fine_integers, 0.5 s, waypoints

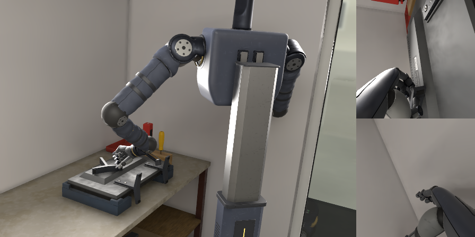R 473 -22 645, 31 86 -40, 93 -20 30, 96, tips 15 -12 123, 21 106 124, 4 106 125, -13 107 122, -28 104 102. L 308 426 112, 1 72 -69, -100 1 0, 0, tips 18 -34 107, 19 -55 108, 7 -43 68, -10 -40 61, -21 -40 54. Base. Camera -1270 589 794, 93 -26 -27, -25 -97 7
47268,-2250,64539,-16275,-16093,-13556,9600,1494,-1204,12306,2112,10564,12424,395,10632,12533,-1255,10667,12163,-2815,10435,10223,30816,42637,11189,-17349,17568,7394,37,1751,-3400,10660,1855,-5544,10843,681,-4330,6804,-1000,-4021,6059,-2074,-3975,5434,0,0,0

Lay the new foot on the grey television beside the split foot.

47279,-2226,64538,-16274,-16093,-13556,9600,1492,-1200,12307,2112,10562,12425,393,10631,12533,-1256,10666,12164,-2816,10434,10224,30511,41426,15400,-18277,17587,6417,5,1952,-5085,9632,2256,-3853,9706,681,-4331,6458,-994,-4155,5695,-2111,-4023,5171,-9,1,4
